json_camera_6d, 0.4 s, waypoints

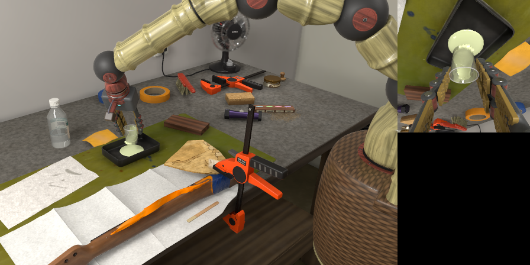R -214 -15 1259, 6 56 83, -98 -11 14, 43. Camera 1604, 2 -88 -47
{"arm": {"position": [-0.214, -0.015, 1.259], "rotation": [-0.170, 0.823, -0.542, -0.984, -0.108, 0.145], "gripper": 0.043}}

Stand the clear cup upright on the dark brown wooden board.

{"arm": {"position": [-0.114, -0.076, 1.349], "rotation": [-0.164, 0.870, -0.465, -0.984, -0.109, 0.144], "gripper": 0.042}}
